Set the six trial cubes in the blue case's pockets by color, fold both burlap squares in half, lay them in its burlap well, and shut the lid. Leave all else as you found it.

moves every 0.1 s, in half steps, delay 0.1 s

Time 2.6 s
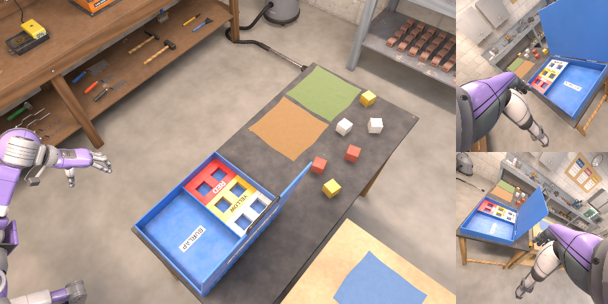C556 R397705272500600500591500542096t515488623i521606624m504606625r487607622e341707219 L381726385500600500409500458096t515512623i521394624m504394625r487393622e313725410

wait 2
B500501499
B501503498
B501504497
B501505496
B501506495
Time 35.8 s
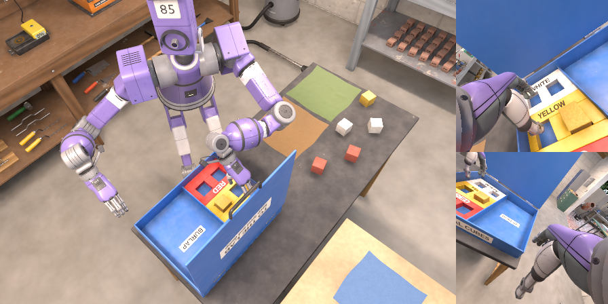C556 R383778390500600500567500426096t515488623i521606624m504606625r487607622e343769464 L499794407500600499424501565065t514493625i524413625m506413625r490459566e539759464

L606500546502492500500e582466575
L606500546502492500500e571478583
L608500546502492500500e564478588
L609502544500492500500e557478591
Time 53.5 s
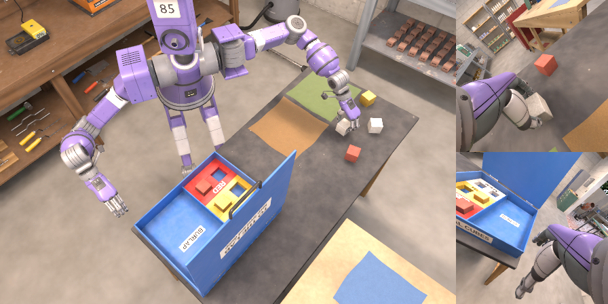C556 R383778390500600500567500426096t515488623i521606624m504606625r487607622e343769464 L618813491499600501436499577044t515483624i524424626m506424625r490459559e560736563

L500442498t501480496i499511498m500511497
L500408498t501482496i499510498m500510497r500499498
L493396495500500500500t501482497m500509498
L468416473498498500500t502478496i499511498m499511497r500499499e492496511
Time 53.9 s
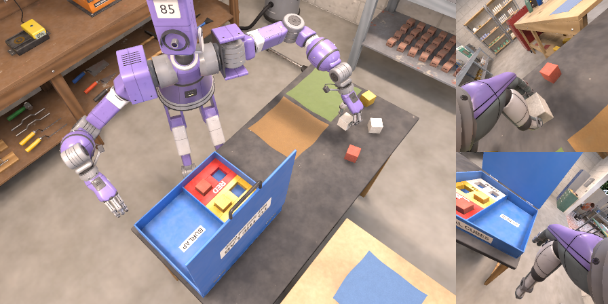C556 R383778390500600500567500426096t515488623i521606624m504606625r487607622e343769464 L618799490500600501436499577045t515484624i524424625m507424625r490458556e558736565

L439450446t502473494i499514497m499513496e497500504
L422478428498498500500t502470493m499514496e508500489
L416492423498498502500e515496480
L413498420496498501500e521494471
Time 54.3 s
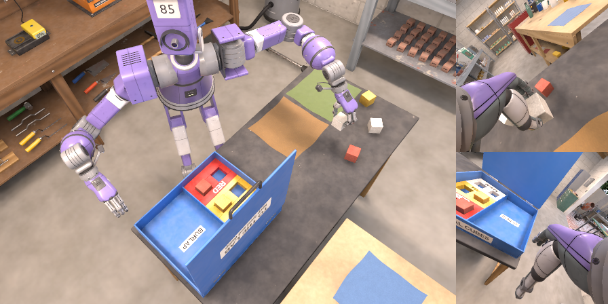C556 R383778390500600500567500426096t515488623i521606624m504606625r487607622e343769464 L605790479500600500435500576044t515484624i524425625m506425625r490457556e557736566

L412502422e523496467
L411500422496498499500t503472493m500513496
L414498423
L412498422498498502500t502473494
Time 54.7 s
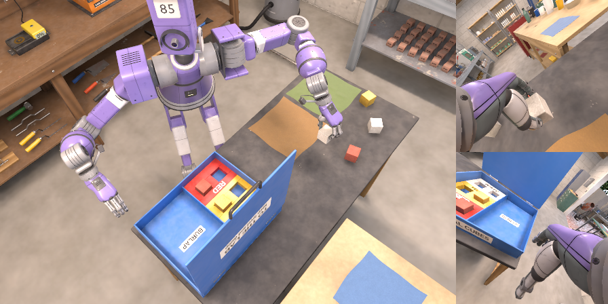C556 R383778390500600500567500426096t515488623i521606624m504606625r487607622e343769464 L587790463500600497433502575044t515484624i524425625m506425625r490457556e562734559

L413498420498498502500
L413498420496498501500
L413500420496498501500t502475495i498513498m500512497
L414500423498496502500
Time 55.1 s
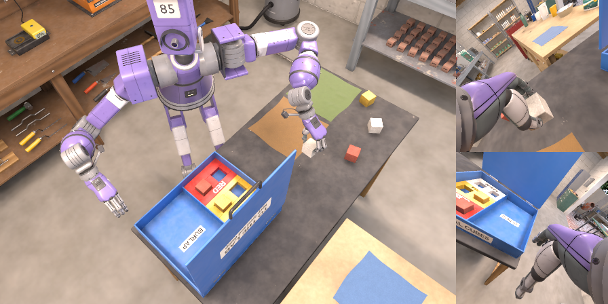C556 R383778390500600500567500426096t515488623i521606624m504606625r487607622e343769464 L569790447500600495433503574044t515484624i524425625m506425625r490457556e569730543

L415498421498496502500
L417496421t502476495i499512498e507474374
L417498419496498499500m499511497e495474370
L419498421496498499500t502477495e484476374
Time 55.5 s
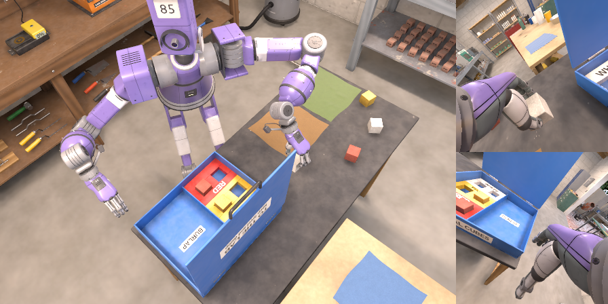C556 R383778390500600500567500426096t515488623i521606624m504606625r487607622e343769464 L551790431499600494431504572045t516484625i524425626m507425625r490457556e573725518

L415498419496498501500e471484370
L419498419e460492377
L419498419498498500500t502475495e451496381
L417498417498498500500e446500389
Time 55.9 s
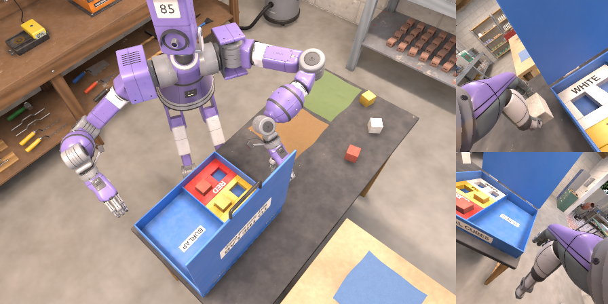C556 R383778390500600500567500426096t515488623i521606624m504606625r487607622e343769464 L534790414499600492430505571045t516484624i524425626m506425625r490457556e567721492

L417498417496498501500e437500396
L417498417496498501500
L418496415496498499500
L421502419498498500500
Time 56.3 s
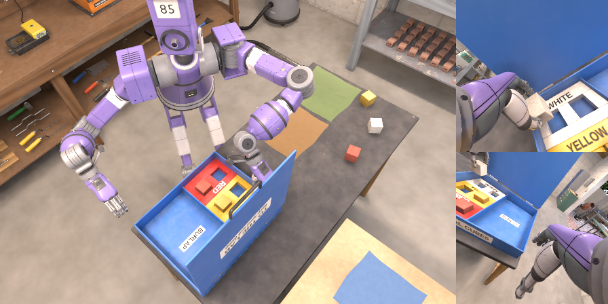C556 R383778390500600500567500426096t515488623i521606624m504606625r487607622e343769464 L516790397499600490428506570044t516484624i524425626m506425625r490457556e555721470

L424508424496498499500e422512430
L442524439e431518445
L462540458e447528462
L481550477e469532479
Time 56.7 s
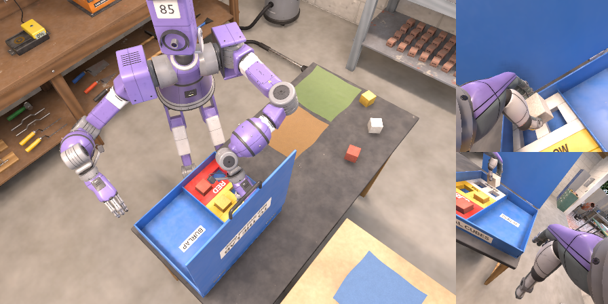C556 R383778390500600500567500426096t515488623i521606624m504606625r487607622e343769464 L502794382500599489428507569044t516484624i524425626m506425625r490457556e538725455

L491548491498500502500e480530487
L496530497
hold
hold
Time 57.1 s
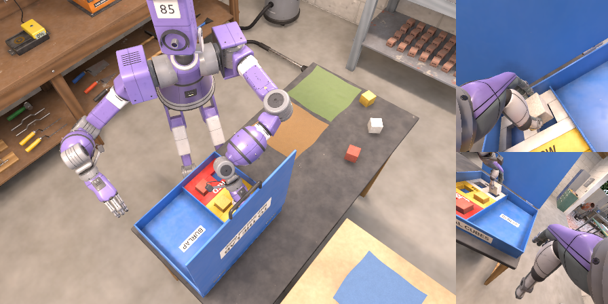C556 R383778390500600500567500426096t515488623i521606624m504606625r487607622e343769464 L500802380499599488427508568044t516484624i524425626m506425625r490457556e534730452

hold
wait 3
L498508502500498498500
L498516502
L498516502t501475495
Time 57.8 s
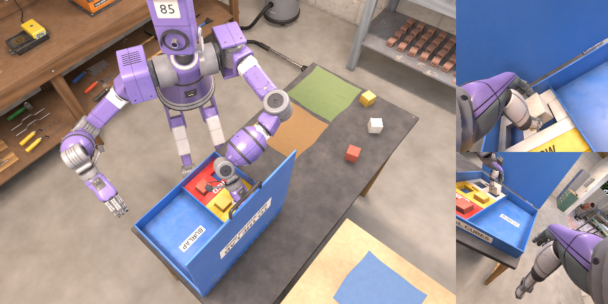C556 R383778390500600500567500426096t515488623i521606624m504606625r487607622e343769464 L500803380500599488427508568044t516484624i524425626m506425625r490457556e533731452

L500506502
L499500506
L499500510
L501506508
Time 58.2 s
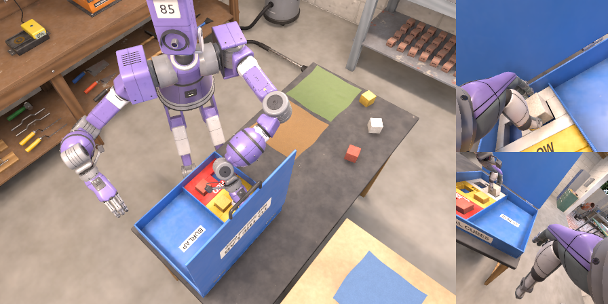C556 R383778390500600500567500426096t515488623i521606624m504606625r487607622e343769464 L500805381500599488427508568044t515484625i524425626m506425625r490457556e533732452

L500514502
L501520496508500501500
L501524492514500500500
L501524490516500500500
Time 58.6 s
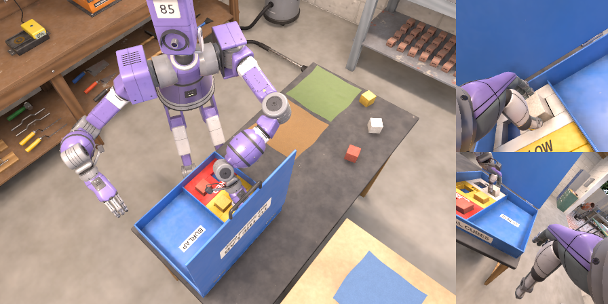C556 R383778390500600500567500426096t515488623i521606624m504606625r487607622e343769464 L500808381500600491427506568044t515484625i524425626m506424626r490457556e533734452

L501520490516500500500
L501510492
L500504498504500501500
hold
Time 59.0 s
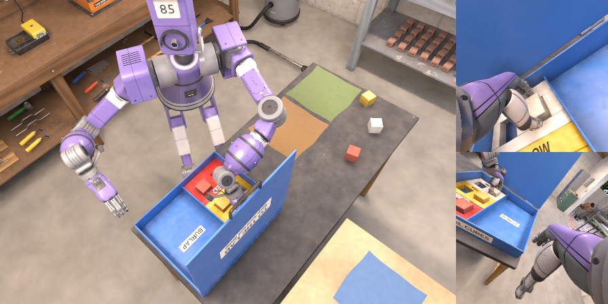C556 R383778390500600500567500426096t515488623i521606624m504606625r487607622e343769464 L500811379500600500427500568044t515484625i524425626m506424626r490457556e529736450

hold
Lt501482497i499509499m500509498
Lt500494499i500503499m500503499
Lt500501500i500499500m500499500
Lt500501500i500499500m500499500
Lt500501500i500498500m500498500
Lt500502500i500498500m500498500
Lt500505500i500494500m500494500r500501502
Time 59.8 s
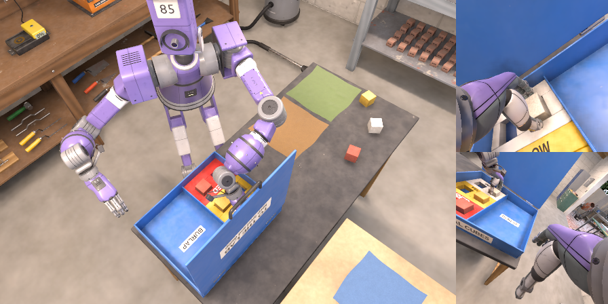C556 R383778390500600500567500426096t515488623i521606624m504606625r487607622e343769464 L500811380500600500427499568049t515486624i524422626m506422626r490457556e529736450

Lt500508500i500492500m500492500r500501505
Lt500505500r500501505
Lr500501506
Lr500501505
